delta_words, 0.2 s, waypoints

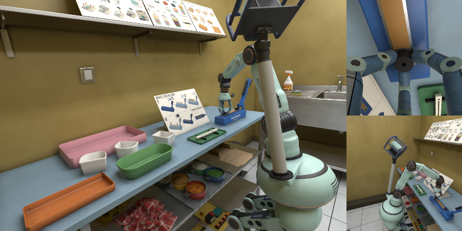R 362 343 1307, -1 100 0, -1 0 -100, 24, tips 0 -20 147, 17 10 146, -17 10 146. Base. Camera 435, -2 25 97, 100 7 0

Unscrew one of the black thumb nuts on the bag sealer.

R right 0 cw 13 open 7t500496500i504502500m497502500 B500500500
